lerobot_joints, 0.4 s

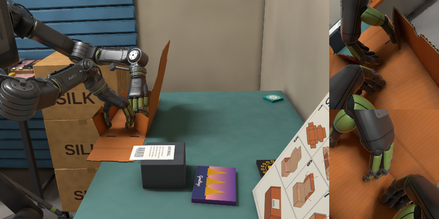R joints 60 16 -84 95 31 -78 69, 473 27 810, -9 -2 -100, 98 20 -9, 46, tips 15 17 124, 20 79 125, 4 78 125, -13 79 122, -27 81 109. L joints 46 29 -46 72 83 -75 -65, 515 138 796, 1 -1 -100, -5 100 -1, 84, tips 16 4 124, 21 -94 126, 4 -96 125, -12 -96 122, -27 -96 107. Torso joints 418. Base. Camera 759 -1042 1297, -10 92 -38, 99 9 -5
{"right_j1.pos": 59.8, "right_j2.pos": 15.9, "right_j3.pos": -83.5, "right_j4.pos": 95.2, "right_j5.pos": 31.3, "right_j6.pos": -77.9, "right_j7.pos": 69.1, "right_grip.pos": 48, "right_thumb_x.pos": 15.5, "right_thumb_y.pos": 17.2, "right_thumb_z.pos": 124.1, "right_index_x.pos": 20.4, "right_index_y.pos": 78.7, "right_index_z.pos": 124.8, "right_middle_x.pos": 3.8, "right_middle_y.pos": 78.0, "right_middle_z.pos": 125.4, "right_ring_x.pos": -12.7, "right_ring_y.pos": 78.9, "right_ring_z.pos": 121.7, "right_little_x.pos": -27.4, "right_little_y.pos": 80.5, "right_little_z.pos": 109.2, "left_j1.pos": 46.1, "left_j2.pos": 29.5, "left_j3.pos": -46.4, "left_j4.pos": 71.8, "left_j5.pos": 82.8, "left_j6.pos": -74.5, "left_j7.pos": -64.8, "left_grip.pos": 87, "left_thumb_x.pos": 16.4, "left_thumb_y.pos": 4.0, "left_thumb_z.pos": 124.4, "left_index_x.pos": 20.9, "left_index_y.pos": -93.8, "left_index_z.pos": 125.9, "left_middle_x.pos": 4.4, "left_middle_y.pos": -95.9, "left_middle_z.pos": 124.8, "left_ring_x.pos": -12.3, "left_ring_y.pos": -96.3, "left_ring_z.pos": 121.8, "left_little_x.pos": -27.2, "left_little_y.pos": -95.5, "left_little_z.pos": 106.8, "t1.pos": 417.5, "forward.pos": 0.0, "left.pos": 0.0, "turn_left.pos": 0.0}

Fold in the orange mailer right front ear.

{"right_j1.pos": 59.2, "right_j2.pos": 15.4, "right_j3.pos": -83.6, "right_j4.pos": 95.8, "right_j5.pos": 30.9, "right_j6.pos": -78.8, "right_j7.pos": 70.0, "right_grip.pos": 49, "right_thumb_x.pos": 16.6, "right_thumb_y.pos": 15.2, "right_thumb_z.pos": 124.3, "right_index_x.pos": 21.4, "right_index_y.pos": 78.6, "right_index_z.pos": 125.8, "right_middle_x.pos": 3.8, "right_middle_y.pos": 78.1, "right_middle_z.pos": 125.4, "right_ring_x.pos": -12.2, "right_ring_y.pos": 79.5, "right_ring_z.pos": 121.7, "right_little_x.pos": -27.5, "right_little_y.pos": 81.3, "right_little_z.pos": 109.3, "left_j1.pos": 45.2, "left_j2.pos": 29.2, "left_j3.pos": -46.2, "left_j4.pos": 70.3, "left_j5.pos": 83.4, "left_j6.pos": -74.0, "left_j7.pos": -66.5, "left_grip.pos": 72, "left_thumb_x.pos": 15.3, "left_thumb_y.pos": -2.2, "left_thumb_z.pos": 125.2, "left_index_x.pos": 20.9, "left_index_y.pos": -93.6, "left_index_z.pos": 125.9, "left_middle_x.pos": 3.6, "left_middle_y.pos": -94.6, "left_middle_z.pos": 125.0, "left_ring_x.pos": -12.2, "left_ring_y.pos": -96.5, "left_ring_z.pos": 121.8, "left_little_x.pos": -27.1, "left_little_y.pos": -95.9, "left_little_z.pos": 107.1, "t1.pos": 417.2, "forward.pos": -0.2, "left.pos": 0.0, "turn_left.pos": 0.0}
